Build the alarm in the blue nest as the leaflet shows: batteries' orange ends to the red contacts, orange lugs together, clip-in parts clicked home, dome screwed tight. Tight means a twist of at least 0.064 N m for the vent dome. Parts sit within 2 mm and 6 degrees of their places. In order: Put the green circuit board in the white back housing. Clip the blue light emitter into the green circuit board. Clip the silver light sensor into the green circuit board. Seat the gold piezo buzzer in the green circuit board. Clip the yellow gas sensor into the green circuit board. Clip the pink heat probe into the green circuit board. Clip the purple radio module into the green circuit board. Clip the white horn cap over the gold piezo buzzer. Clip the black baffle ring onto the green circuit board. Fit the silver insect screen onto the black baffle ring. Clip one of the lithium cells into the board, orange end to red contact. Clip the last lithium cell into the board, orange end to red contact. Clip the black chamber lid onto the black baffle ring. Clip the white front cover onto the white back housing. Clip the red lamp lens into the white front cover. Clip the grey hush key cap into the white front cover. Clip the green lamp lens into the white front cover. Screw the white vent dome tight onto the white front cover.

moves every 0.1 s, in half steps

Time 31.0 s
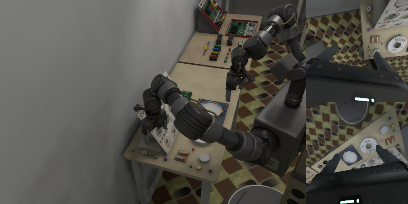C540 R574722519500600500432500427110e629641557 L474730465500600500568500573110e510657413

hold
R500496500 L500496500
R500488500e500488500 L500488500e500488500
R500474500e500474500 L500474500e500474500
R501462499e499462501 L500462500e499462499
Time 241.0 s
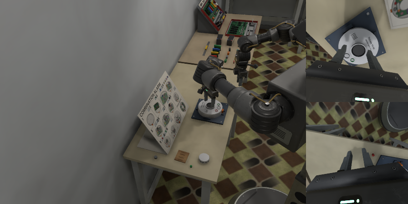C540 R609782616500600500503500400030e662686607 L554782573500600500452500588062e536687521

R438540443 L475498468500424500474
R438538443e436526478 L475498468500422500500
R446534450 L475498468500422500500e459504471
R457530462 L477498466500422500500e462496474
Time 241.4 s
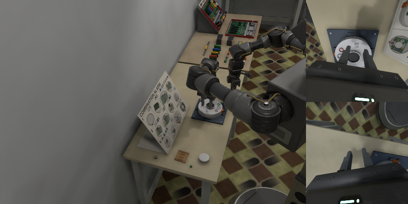C540 R597790605500600500503500400030e650692603 L548782566500600500414500550036e527689515

R470528471 L477498466500424500500e465488477
R482522484 L475498468499424499500e466492475
R491516492 L475498468499424499500e466496472
R497508497 L475498468500422500500e467496474
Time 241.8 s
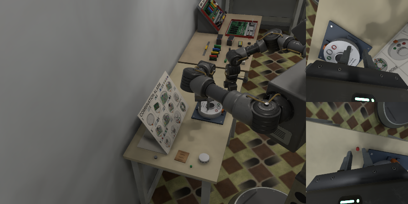C540 R592795601500600500503500400030e645695600 L543781560500600500400500499036e519687510

L477498466500422500500e466502470
L475496468500424500500e465508467
L475498468500424500500e468504469
L475498468500424500500e471492472
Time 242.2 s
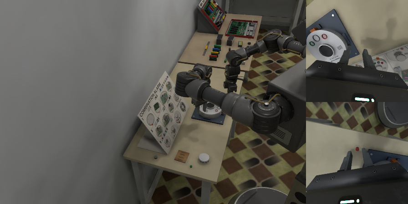C540 R592795601500600500503500400030e645696600 L538781553500600501415500447036e512688504

L477498466500424500500e473498473
L477498466499422499500e473504471
L477498469499424499500e476496473
L475498468500424500500e476494473
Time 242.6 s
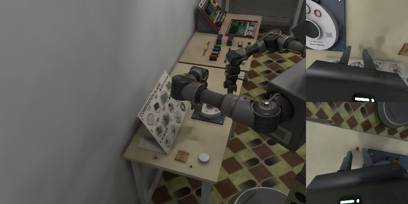C540 R592795601500600500503500400030e645696600 L533781546500600500455500410036e507687498

L477496466500424500500e474500469
L477498466500424500500e474498466
L475498468500422500500e477492469
L475498468499424499500e478494470
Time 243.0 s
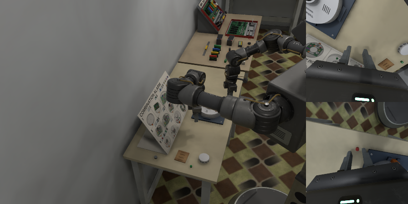C540 R592795601500600500503500400030e645696600 L528780540500600501509501400036e501686491

L475496468499424499500
L477500466500424500500e480498472
L475498468500422500500e481488473
L475498468500424500500
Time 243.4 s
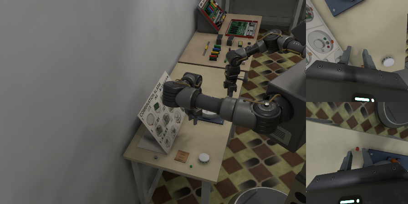C540 R592795601500600500503500400030e645696600 L523780533500600500559500419036e497685485

L477496466500424500500
L477498466500422500500
L477498469499424499500e484500467
L478498470499430499500e487486475
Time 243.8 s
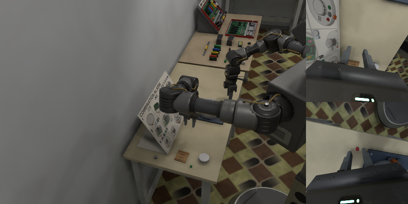C540 R592795601500600500503500400030e645696600 L518779526500600500592500461036e493686477

L480496474500438500500e487484472
L487498481500456500500e490496478
L492500488500472500500e495498488
L497500495500486500500e498500496
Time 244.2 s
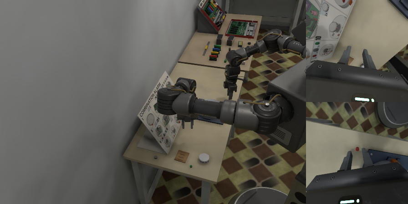C540 R592795601500600500503500400030e645696600 L515779522500600500600500494036e491684473

hold
hold
hold
hold
R500506500
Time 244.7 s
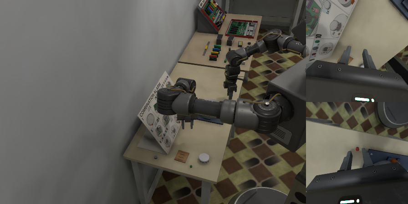C540 R592795601500600500503500400030e645696600 L515779522500600500600500496036e491684473

R500514500
R500524497
R500528497
R501524499
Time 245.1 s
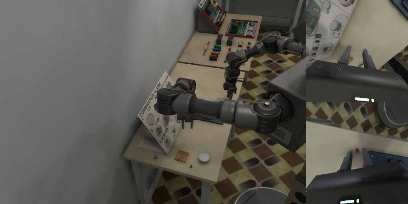C540 R592799600500600500503500400030e644699599 L515779522500600500600500496036e491684473

R500514500
R500506500
hold
hold
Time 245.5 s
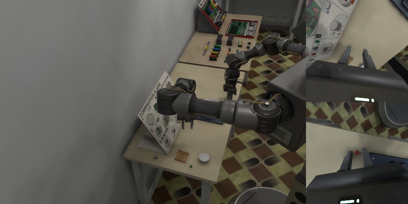C540 R592801600500600500503500400030e644700599 L515779522500600500600500496036e491684473

R500500500500500500470
hold
hold
hold
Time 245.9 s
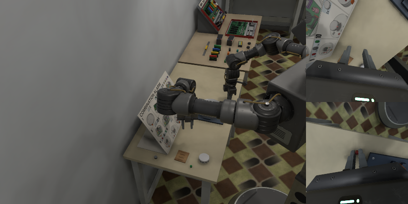C540 R592801600500600500503500400011e644700599 L515779522500600500600500496036e491684473

hold
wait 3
R500490500
R499478499
R497456495500502500500
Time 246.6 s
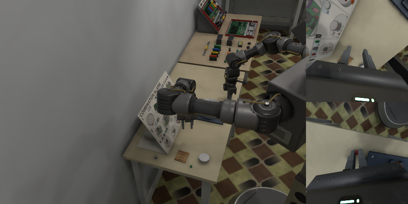C540 R592798600500600500503500400011e644699599 L515779522500600500600500496036e491684473

R489442485500504500500
R469442462500514500500
R452454439500522500500
R440464423500528500500e443486474
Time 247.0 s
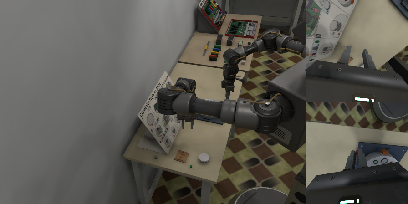C540 R585787591500600501492501400011e641694599 L515779522500600500600500496036e491684473

R435470419500530500500e438486467
R434474418500530500500e429478459
R438476422500528500500e432480456
R445482430499526499500e438488456
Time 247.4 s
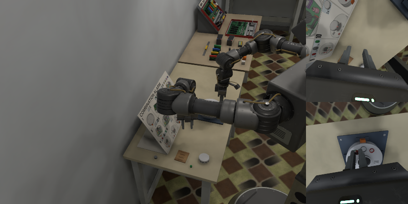C540 R572782575500600501471501404011e627690591 L515779522500600500600500496036e491684473

R451490435497522500500e444488458
R463510454499516501500e458494466
R477524472501510501500e474512475
R492530488e486522485
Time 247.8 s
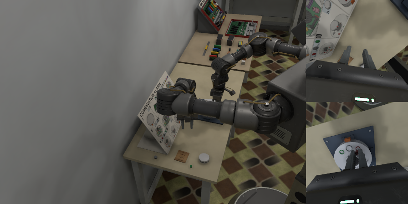C540 R565785566500600500461500408011e618690583 L515779522500600500600500496036e491684473

R498522496500502500500
R500510500
hold
hold
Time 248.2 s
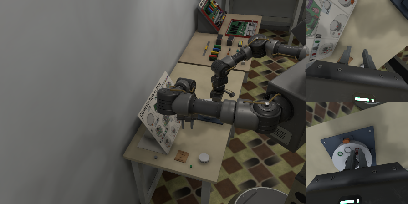C540 R565787566500600500461500408011e617692582 L515779522500600500600500496036e491685473

hold
hold
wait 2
R500504500
R499510501
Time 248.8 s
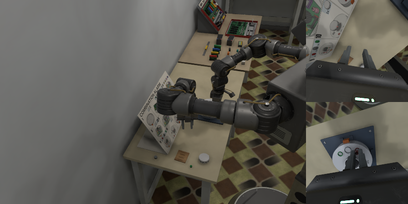C540 R565787566500600500461500408011e617692582 L515779522500600500600500496036e491685473

R500512500
R500508500
R499506499
R500506500
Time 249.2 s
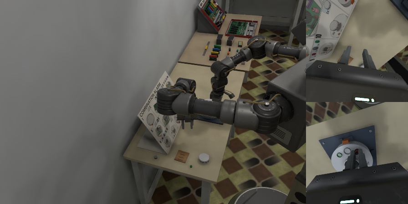C540 R565789566500600500461500408011e617693582 L515779522500600500600500496036e491685473

R500508500
R500506500
R500506500
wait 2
R500510500
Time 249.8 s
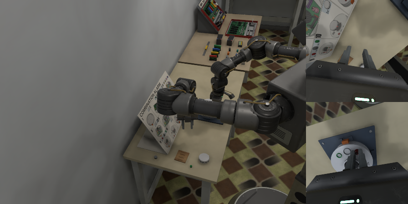C540 R565790566500600500461500408011e617694582 L515779522500600500600500496036e491685473

R500514500
R500518500
R500520500
hold
hold
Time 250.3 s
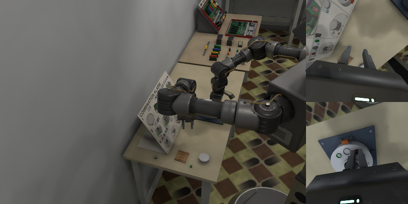C540 R565790566500600501461500408011e617694581 L516779522500600501600500496036e491685473

R501510501
R501502501
R501498501
R501496501500502500500
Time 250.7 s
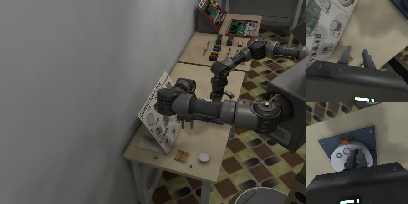C540 R565790566500600500461500408011e617694582 L515779522500600500600500496036e491685473

R500494500
hold
hold
hold
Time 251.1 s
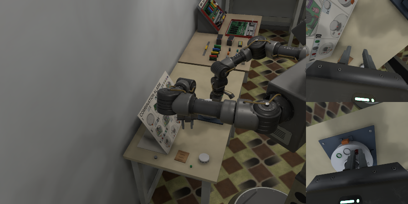C540 R565789566500600500460500408011e617694582 L515779522500600500600500496036e491685472

hold
R501502499
R503504500
hold
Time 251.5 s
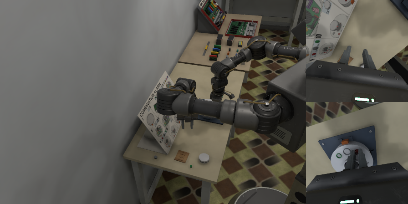C540 R565790566500600500460500408011e617694582 L515779522500600500600500496036e491685473

R500502500500500500511
hold
R500502500 L500500500
hold
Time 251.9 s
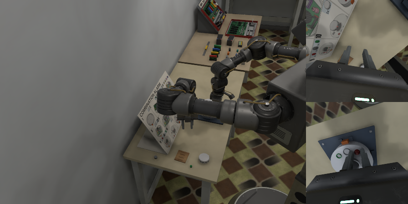C540 R565790566500600500460500408022e617694582 L515779522500600500600500496036e491685473

hold
hold
R500488500 L495502490
R503476503500498500500 L489504479
R514458518500490500500 L478508459503500500500
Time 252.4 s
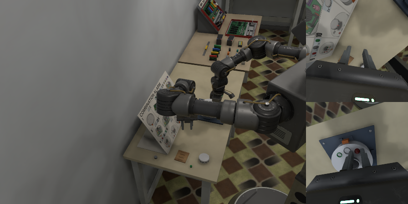C540 R565788567500600500461500408022e618693582 L514779520500600500600500496036e490685471

R526452537500480500500 L467512441506500500500
R544462562500468500500 L456516423508500499500
R557482580500456500500e558464549 L451518414508500499500
R567494594500450500500e565468550 L446518410508500499500
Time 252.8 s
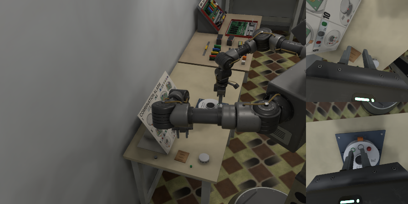C540 R573781578500600500481500402022e627686591 L506782506500600505600500496036e485687452

R568494595499450499500e564472546 L445520409508500499500
R570496596499450499500e565476541 L438520410508500499500
R568496595500450500500 L431522418510500501500
R568494595500450500500 L417522440511500499500
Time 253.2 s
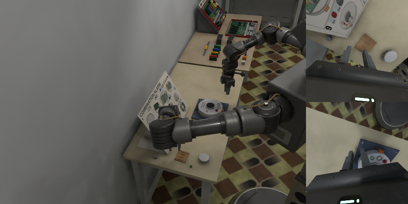C540 R587780598500600500517500401022e640680599 L493787488501599511600500496036e484688427

R567496591500452500500 L412524467511500499500e507502450
R562496587500454500500 L411520504510500501500
R553498579500458500500 L420518528507500501500
R542498564500466500500 L437516538506500500500
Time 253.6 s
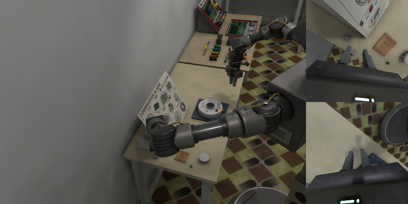C540 R599779615500600500547500412022e651677604 L476791486501598518600500496036e485689423

R534496552501474501500e530500511 L451516531506500500500
R525498532501482501500e522504506 L470514519
R517498517501490499500e510504504 L485512508
R507500507 L493508505
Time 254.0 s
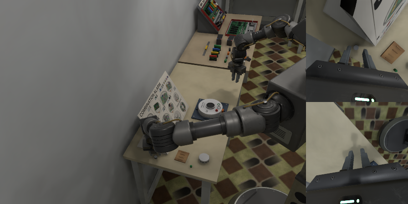C540 R605779623500600500560500420022e655677605 L468794491502598520600499495036e485691429

R502498504500498500500 L497502503
hold
R500500500
hold
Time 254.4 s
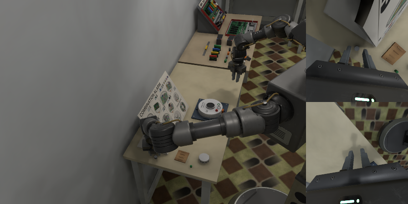C540 R605779623500600500560500420022e655677605 L468794491501598521600500496036e485692429

hold
hold
L500508500
L501514499501498501500
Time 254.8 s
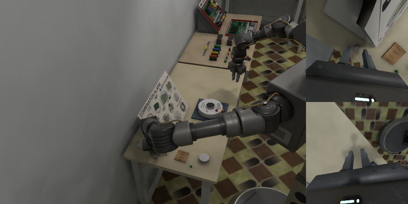C540 R605779623500600500560500420022e655677605 L468795491501598521600500496036e485692429

L503524500
L503528500
L501524501
L500514500
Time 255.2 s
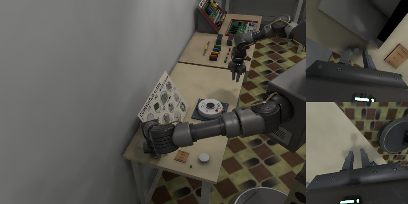C540 R605779623500600500560500420022e655677605 L468800491501598521600500496036e485695430

L500506500
hold
hold
L500500500500500500473
hold
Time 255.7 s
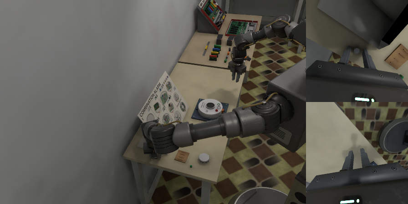C540 R605779623500600500560500420022e655677605 L468801491501598521600500497036e485695430

hold
hold
hold
hold
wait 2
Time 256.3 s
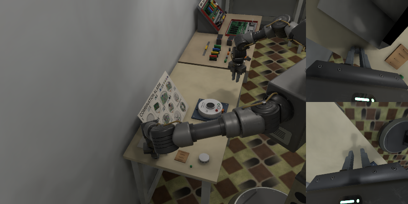C540 R605779623500600500560500420022e655677605 L468801491501598521600500497017e485695430

L501490499
L505478497500502500500
L522464487500506500500
L542460476500512500500
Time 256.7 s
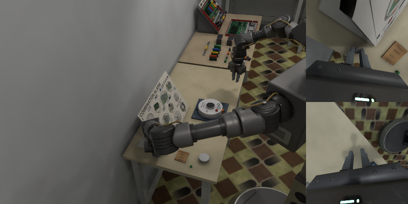C540 R605779623500600500560500420022e655677605 L471796490501598521600500494017e485693428

L572468467500522500500e503476454
L592480469499530499500e503482463
L604486491499534499500e501488487
L605488518499534499500
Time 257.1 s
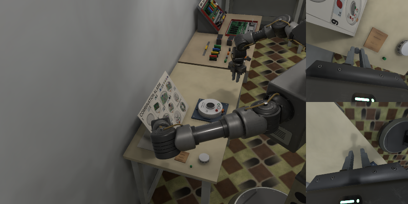C540 R605779623500600500560500420022e655678605 L490791486505598520596501474017e485689420

L597488548500534500500
L589488565500534500500
L579488577501530499500
L575488582500528497500e498498599
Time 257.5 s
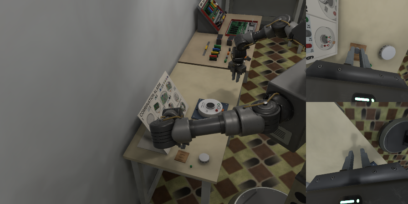C540 R605779623500600500560500420022e655677605 L507789499510598519588500453017e484691433

L572490585499528499500
L572488585500530500500
L572490585500528500500
L570488583500528500500
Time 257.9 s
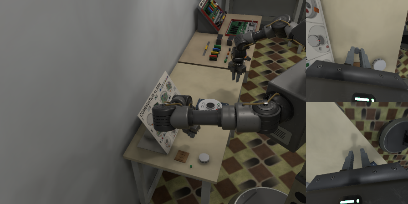C540 R605779623500600500560500420022e655677605 L522787517514598516577500436017e486691455

L570488583500528500500e531496610
L570488583501528501500e535494603
L572490585501528501500e543494605
L572490585500528500500
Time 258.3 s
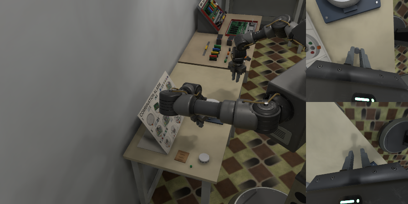C540 R605779623500600500560500420022e655677605 L536785534516598513562500422017e493690476

L572488585501528499500
L570488583501528499500
L569490582500528500500
L570488583500528500500
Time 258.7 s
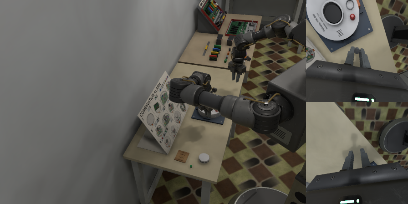C540 R605779623500600500560500420022e655677605 L551783551519598509545500411017e505689496

L570488583501528501500e579486586
L570488583501528501500
L564492575501526501500
L555500565500522500500
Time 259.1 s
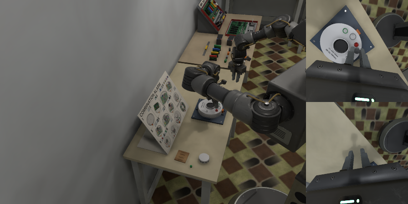C540 R605779623500600500560500420022e655677605 L564781567520598505527500404017e522687512

L540514549501516499500
L526528531501510499500
L512530513
L503522505501502501500
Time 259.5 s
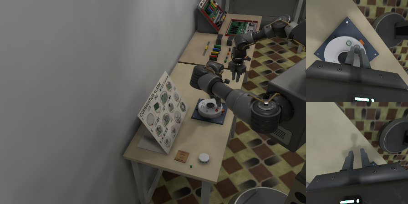C540 R605779623500600500560500420022e655677605 L569786573521598504521500402017e532691518

hold
hold
hold
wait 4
L501504499
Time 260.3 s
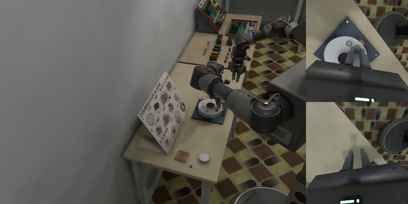C540 R605779623500600500560500420022e655677605 L569787573520598505521500402017e533692519

L504508498
L504510498
L503508500
L501506499
